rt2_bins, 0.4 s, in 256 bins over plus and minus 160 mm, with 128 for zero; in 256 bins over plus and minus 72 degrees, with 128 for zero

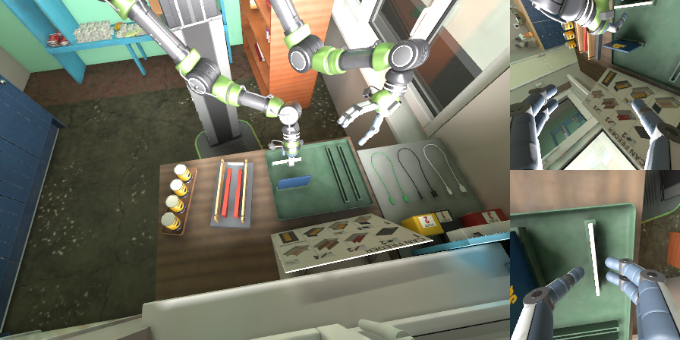R 547 172 866, -7 1 -100, -97 24 7, 30, tips 0 -24 145, 12 23 147, -12 23 147. L 674 312 1140, 19 -80 -56, 34 59 -73, 109, tips 0 64 146, 12 -62 147, -12 -62 147. Base. Camera 956 -114 1734, -42 14 -90, 38 92 -4

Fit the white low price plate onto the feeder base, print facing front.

0 127 127 117 128 128 128 216 128 132 128 128 125 128 128 123 128 128 128 128 128 128 128 34 128 128 128 128 128 128 128 128 128 128 128 128
